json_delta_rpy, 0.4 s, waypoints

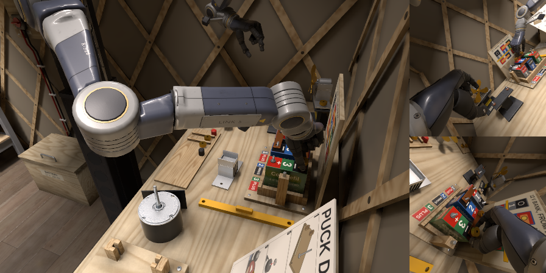R 590 -66 133, 31 0 -95, -3 100 -1, 16, tips 16 26 124, 16 69 125, 6 44 74, -10 40 66, -22 39 59. L 364 346 260, 48 -21 -85, -78 35 -52, 31, tips 15 -15 125, 15 -78 125, 6 -43 74, -10 -41 66, -22 -39 59. Base. Camera 579 -625 574, -34 75 -57, 92 38 -5

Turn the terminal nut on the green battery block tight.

{"right": {"position": {"x": -0.8, "y": 1.9, "z": 0.0}, "rotation": {"roll": 0.3, "pitch": 0.1, "yaw": 4.5}, "thumb": {"thumb_x": 0.2, "thumb_y": 0.6, "thumb_z": 0.0}, "index": {"index_x": -0.1, "index_y": -0.6, "index_z": -0.1}, "middle": {"middle_x": 0.0, "middle_y": -0.3, "middle_z": -0.2}, "ring": {"ring_x": -0.1, "ring_y": 0.5, "ring_z": -0.9}, "little": {"little_x": 0.6, "little_y": 0.3, "little_z": -0.8}}, "left": {"position": {"x": -0.4, "y": 0.1, "z": 0.1}, "rotation": {"roll": 0.3, "pitch": 0.4, "yaw": -0.5}, "thumb": {"thumb_x": 0.0, "thumb_y": 0.5, "thumb_z": 0.0}, "index": {"index_x": 0.0, "index_y": 0.2, "index_z": 0.0}, "middle": {"middle_x": 0.0, "middle_y": -0.5, "middle_z": -0.6}, "ring": {"ring_x": 0.0, "ring_y": -0.1, "ring_z": -0.7}, "little": {"little_x": 0.3, "little_y": -0.1, "little_z": -0.8}}, "base": {"forward": -0.1, "left": -0.1, "turn_left": 0.0}}
